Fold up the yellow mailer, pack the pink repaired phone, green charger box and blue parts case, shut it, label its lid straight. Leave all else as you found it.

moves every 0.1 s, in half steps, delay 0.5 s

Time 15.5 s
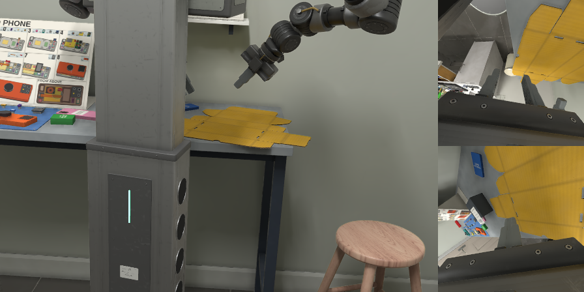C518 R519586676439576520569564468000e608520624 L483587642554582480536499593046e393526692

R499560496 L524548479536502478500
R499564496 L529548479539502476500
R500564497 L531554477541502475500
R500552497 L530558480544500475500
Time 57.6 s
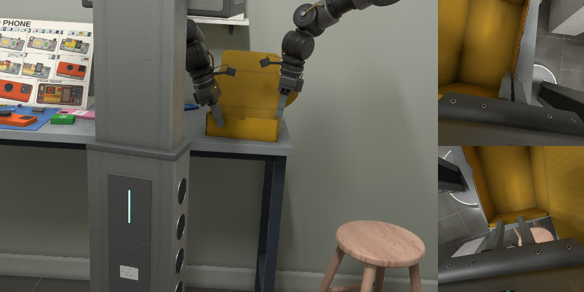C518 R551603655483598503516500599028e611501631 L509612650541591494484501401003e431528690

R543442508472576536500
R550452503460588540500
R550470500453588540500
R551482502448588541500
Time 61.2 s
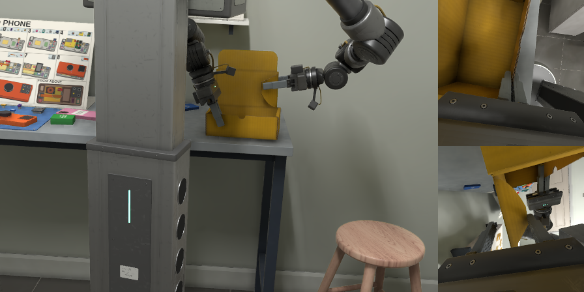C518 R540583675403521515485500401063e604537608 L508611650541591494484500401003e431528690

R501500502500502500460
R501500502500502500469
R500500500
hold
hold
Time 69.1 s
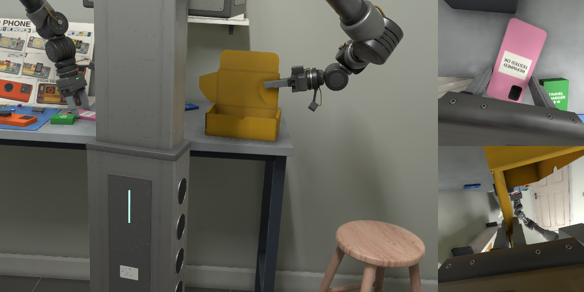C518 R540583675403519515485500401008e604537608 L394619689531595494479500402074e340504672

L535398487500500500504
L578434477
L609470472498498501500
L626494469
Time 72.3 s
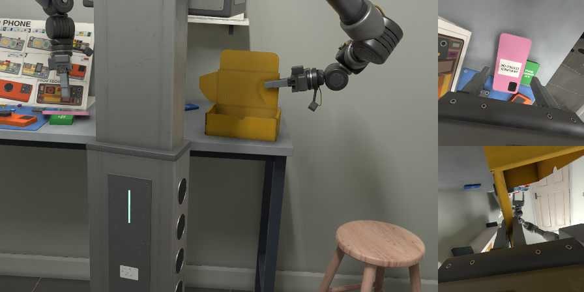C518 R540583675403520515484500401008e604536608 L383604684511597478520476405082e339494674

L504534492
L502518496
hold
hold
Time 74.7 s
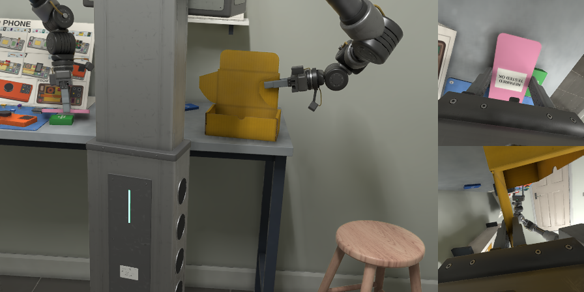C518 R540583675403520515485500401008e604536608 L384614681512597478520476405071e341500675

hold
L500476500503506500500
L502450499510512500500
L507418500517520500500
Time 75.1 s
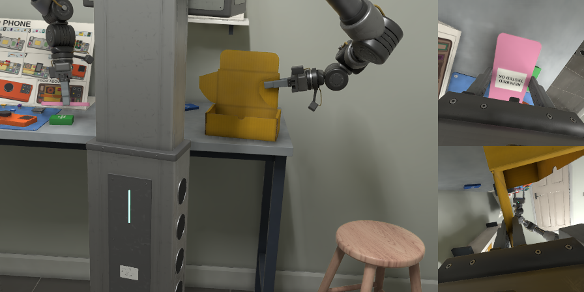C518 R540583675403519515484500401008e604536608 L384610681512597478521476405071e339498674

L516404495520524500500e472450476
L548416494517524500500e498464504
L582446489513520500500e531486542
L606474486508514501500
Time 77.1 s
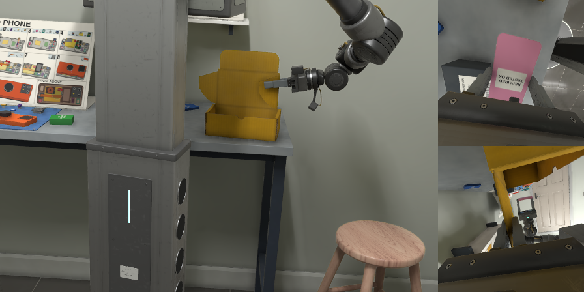C518 R540583675403520515485500401008e604536608 L457590670509600501486502401071e403499704

L614508485
L615508484
L616510486
L612512489
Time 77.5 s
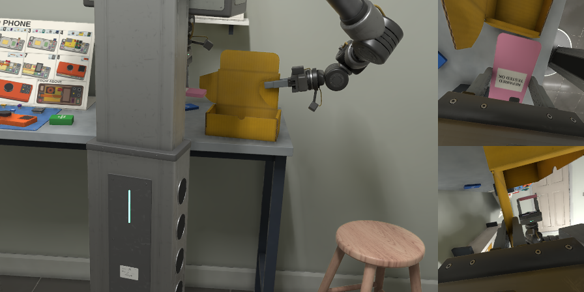C518 R541583675403519515484500401008e604536608 L480591667508600503484504401071e428500702

L607516493
L586518498
L561518505
L529512506
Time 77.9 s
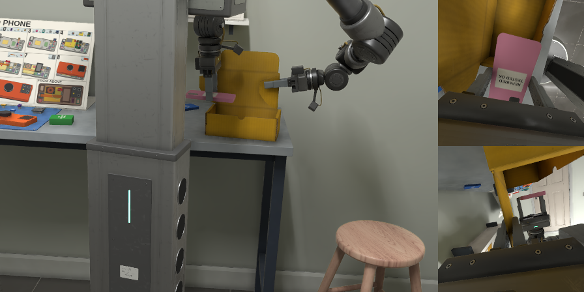C518 R540583675403520515484500401008e604536608 L503593663508600502484504401071e448502695

hold
L498498501
hold
hold
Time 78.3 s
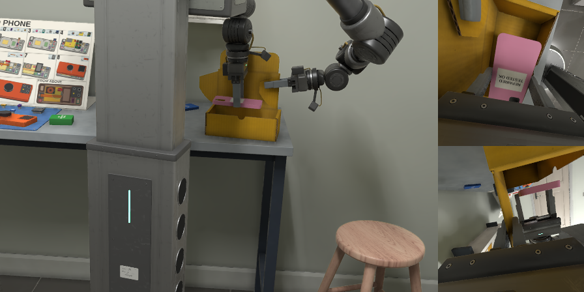C518 R541583675403519515484500401008e604536608 L522597662508600502484504401071e464504684

L500518500500502500500
L498540501
L498564501498502501500
L500574503497502500500
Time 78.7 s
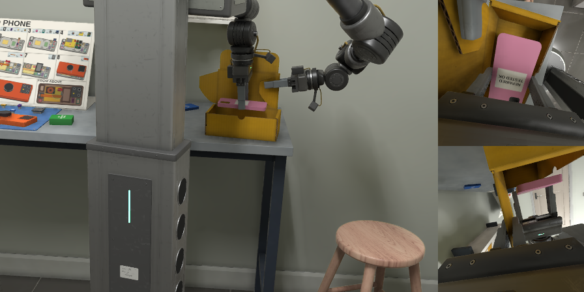C518 R540583675403520515485500401008e604536608 L524598662509600503484504401071e467505682

L501572502e494558475
L498564501499504498500e493554478
L497546500
L498528501
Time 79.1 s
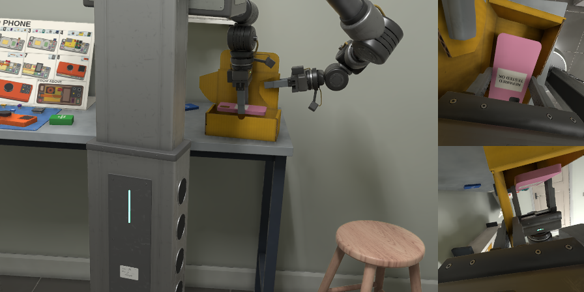C518 R540583675403519515484500401008e604536608 L524603663509600503483504401071e467507681

L500510500
hold
hold
L499502498498500501510
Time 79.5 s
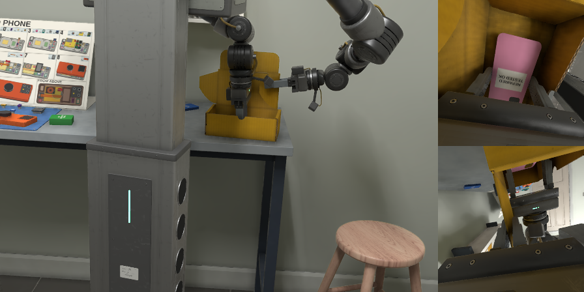C518 R540583675403520515484500401008e604536608 L524617663509600501481502402071e467517676

L499502498498500501506
hold
hold
hold
hold
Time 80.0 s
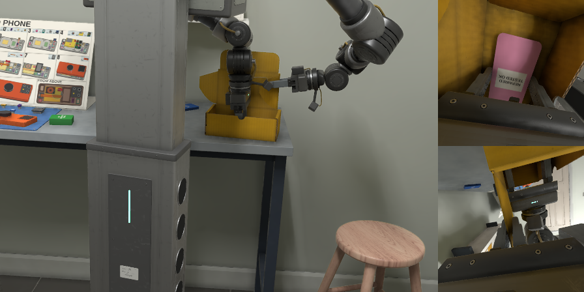C518 R541583675403519515484500401008e604536608 L524619663509600501481503402071e466519675

hold
hold
L500496500
L500476500
L498450501
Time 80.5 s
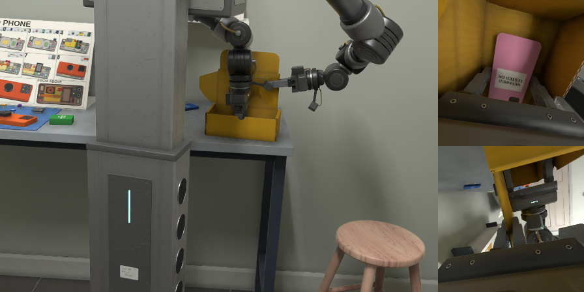C518 R540583675403520515485500401008e604536608 L524619663509600500481502402077e467520675

L496422501
L490406500
L470404503
L442416506
L406444510e428462561
L380466512498498501500e414464562
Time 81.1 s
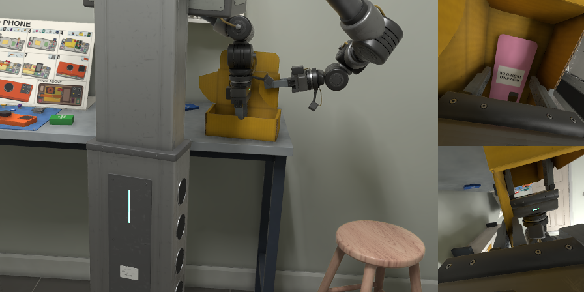C518 R540583675403520515485500401008e604536608 L524613663509600500481502402077e466517677

L365480513498498504500e403466560
L362484513
L366486510497500502500
L364488509496498501500
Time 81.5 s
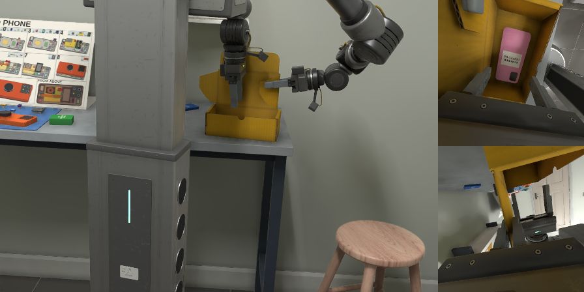C518 R541583675403520515484500401008e604536608 L517596664509600501481502402077e461507686

L364492504497494500500
L364496501499492496500
L366500497498490494500
L366500495500488493500
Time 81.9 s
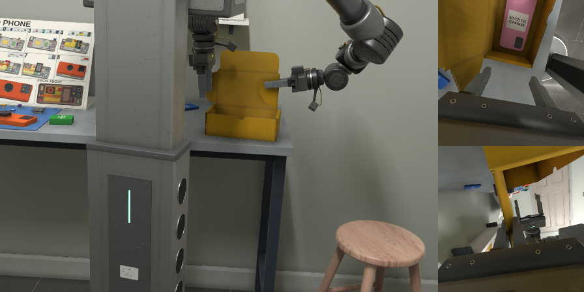C518 R540583675403520515485500401008e604536608 L492591667508600500482502402077e443501698

L365500493500488493500
L368500493500488493500
L368502496500488493500
L368502493500488493500
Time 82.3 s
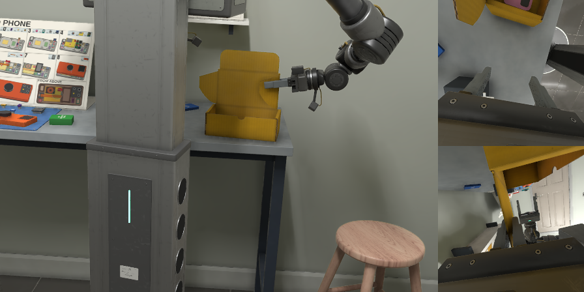C518 R540583675403520515485500401008e604536608 L466589668510599499486501401077e418500704

L366500495500490493500
L366500495500490493500
L365500496498488491500
L366500495500488490500
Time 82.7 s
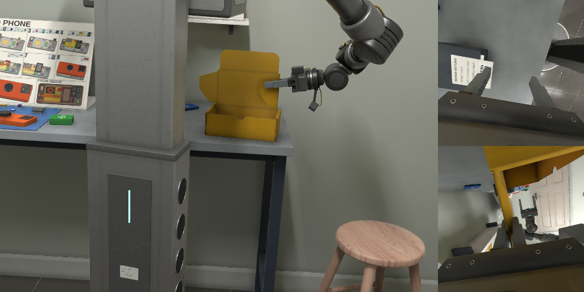C518 R540583675403520515485500401008e604536608 L440589667515599500494501400077e384502701

L368500496501488492500
L372508495501488492500
L394538499501490494500
L426570500499494496500
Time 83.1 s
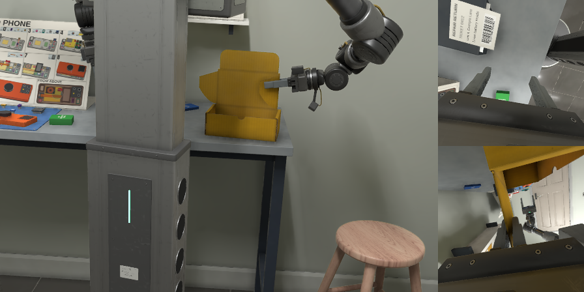C518 R540583675403520515485500401008e604536608 L414590667520598501501500400077e347499680

L461578501
L484562502
L498534501
hold
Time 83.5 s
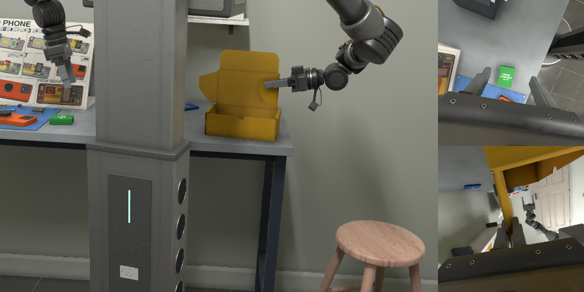C518 R540583675403520515484500401008e604536608 L388591666526596503510500400077e323489651

hold
hold
hold
L504518499500500500492
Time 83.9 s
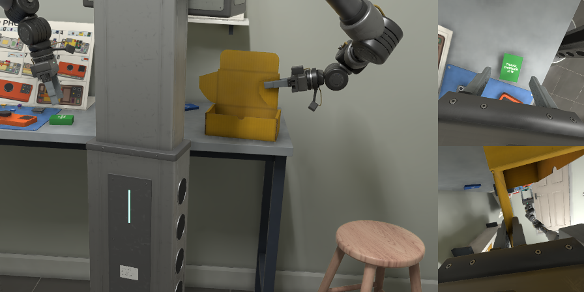C518 R540583675403520515485500401008e604536608 L381604667527596502511499401077e322491648

L509538498e515522526
L513554498
L514554502502500499492
L513548498500500500493
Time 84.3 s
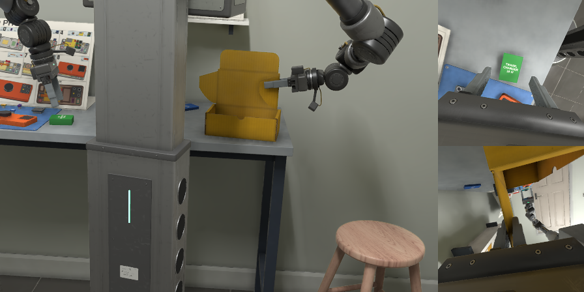C518 R540583675403520515484500401008e604536608 L381605666527596503511500401077e322492648

L510536500
L506518501
L502506499
hold
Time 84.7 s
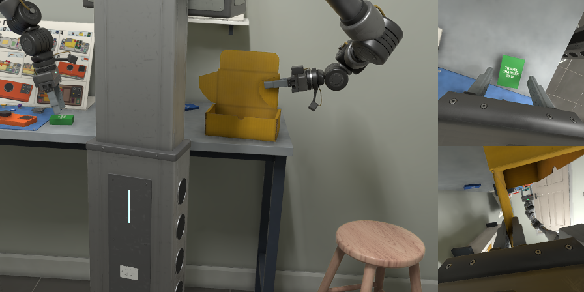C518 R540583675403520515484500401008e604537608 L383612666527596503511500401066e325495652

hold
hold
L500500500500500500497
L500500500500500500496
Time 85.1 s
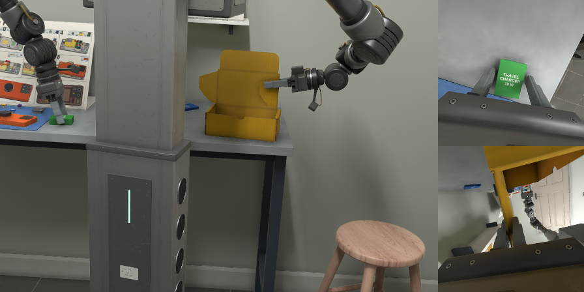C518 R540583675403520515485500401008e604537608 L384618666527596503511500401062e328501656

hold
L500500500500500500497
hold
L500500500500500500497
hold
L500500500500500500497
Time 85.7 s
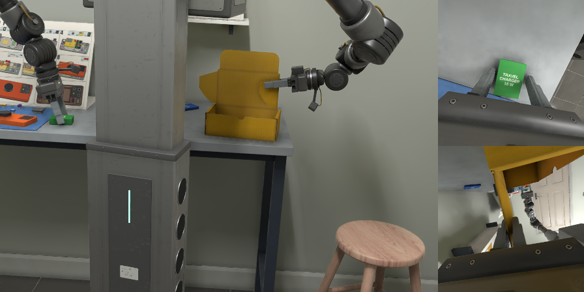C518 R540583675403520515485500401008e604537608 L384618666527596503511500401059e328501656

hold
L500500500500500500497
hold
hold
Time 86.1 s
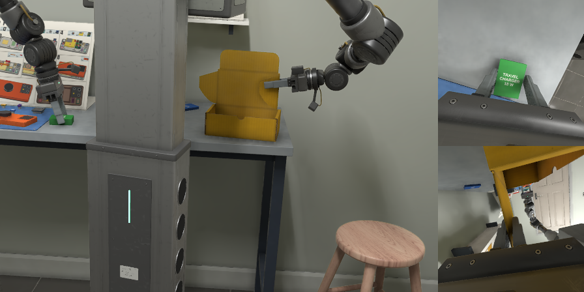C518 R540583675403520515485500401008e604537608 L384618666527596503511500401053e328501656

hold
hold
L497474500
L493446500
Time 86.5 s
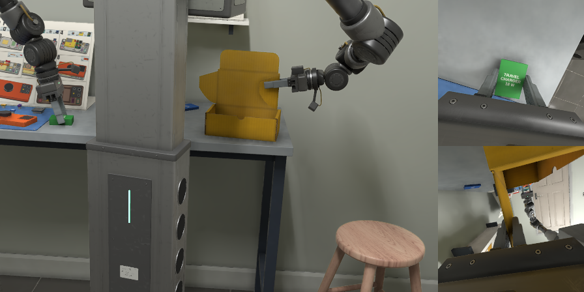C518 R540583675403520515485500401008e604537608 L384618666527596503511500401048e328501656

L486410498
L489388496
L515384496500504500500
L549398499500506500500
L590438503500510500500
L619474506500510500500e552536601
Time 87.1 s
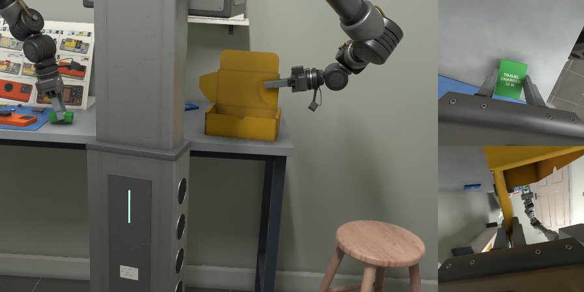C518 R540583675403520515485500401008e604537608 L384614666527596503511500401048e326498654

L635498507500512500500
L638500507500512500500
L638500505500512500500
L637498503500512500500e638540632
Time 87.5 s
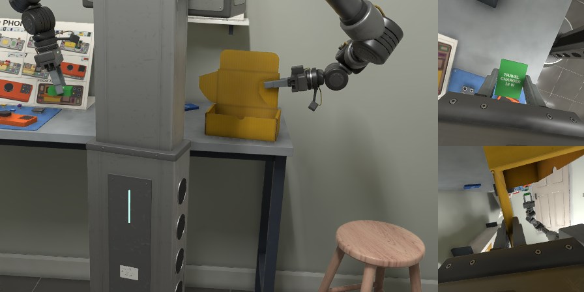C518 R540583675403520515484500401008e604537608 L386593665527596503510500400048e321488646

L637498503500512500500
L634498505500512500500
L638500505499512498500
L638500505499512498500
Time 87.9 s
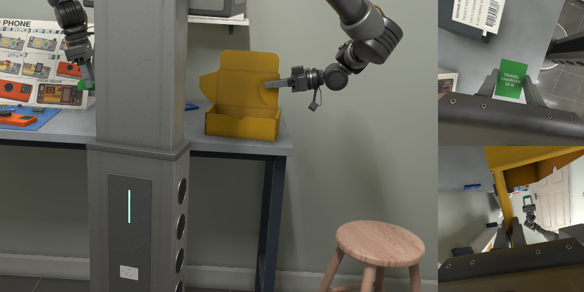C518 R540583675403520515485500401008e604536608 L411590667527596501502500400048e335496668

L635498504500512500500e661504552
L635498504500512500500e657498538
L636500501500510500500
L636502499500508500500
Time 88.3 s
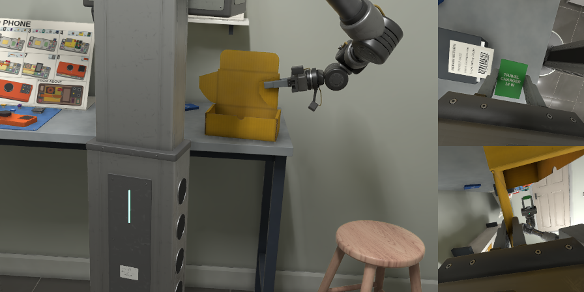C518 R540583675403520515484500401008e604536608 L437590667527596499494500400048e363503691

L636506491
L631510485
L632512479
L632512479
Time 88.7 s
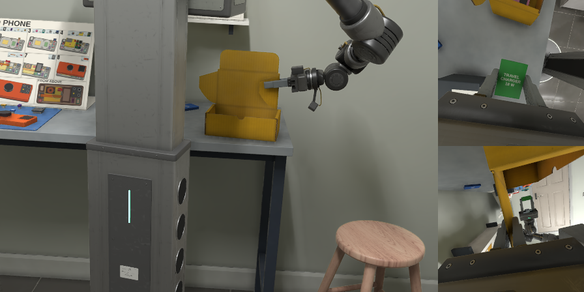C518 R540583675403520515485500401008e604536608 L464590668527596496486500401048e395505702

L630516481
L621518485
L597518490
L566516498
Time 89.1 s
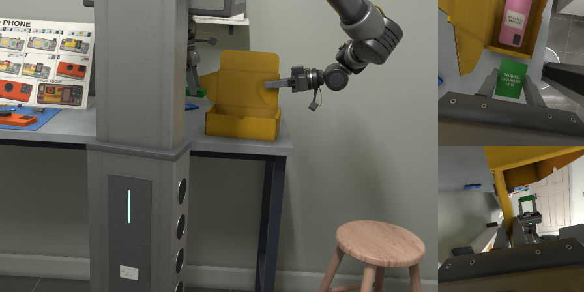C518 R540583675403520515484500401008e604536608 L491591666526596495482499402048e422507701

L533510501
hold
L498500501
hold
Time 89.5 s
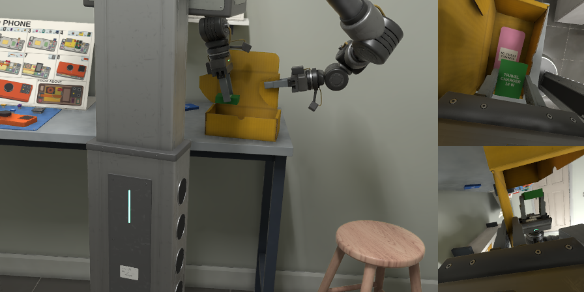C518 R540583675403520515484500401008e604536608 L516594662526596495482499402048e446510693

hold
hold
L500526500
L498554501500502500500
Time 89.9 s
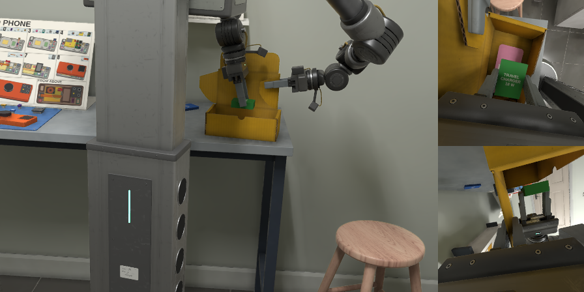C518 R541583675403520515484500401008e604536608 L525596661527596495482500402048e454511689

L498578501
L498580501
L500566500
L500542500
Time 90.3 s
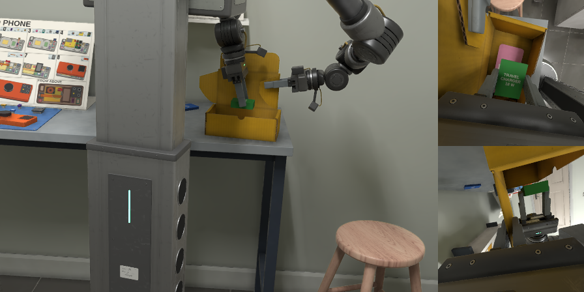C518 R541583675403520515484500401008e604536608 L525597661527596495482500402048e453511689

L498518501
L497506500
L497502500
hold
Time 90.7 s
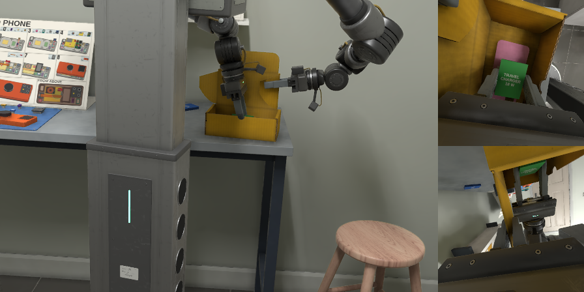C518 R540583675403520515484500401008e604536608 L525611662526596495481500402048e453519685

hold
L500498500
hold
hold
hold
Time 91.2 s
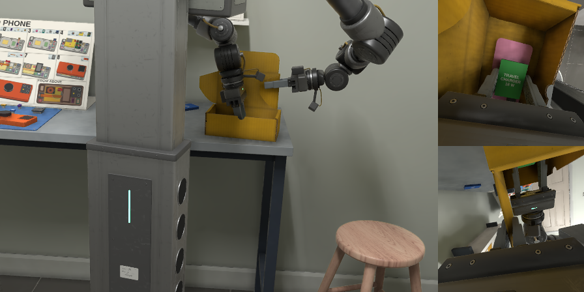C518 R541583675403520515484500401008e604536608 L525615662527596495481500402049e453522683

L499500498500500500529
hold
hold
hold
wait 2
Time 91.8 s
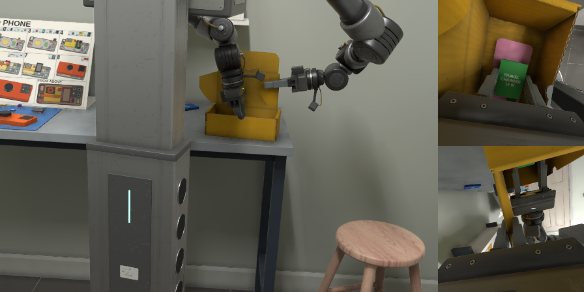C518 R540583675403520515485500401008e604536608 L525615662527596495481500402048e453522683

hold
hold
hold
hold
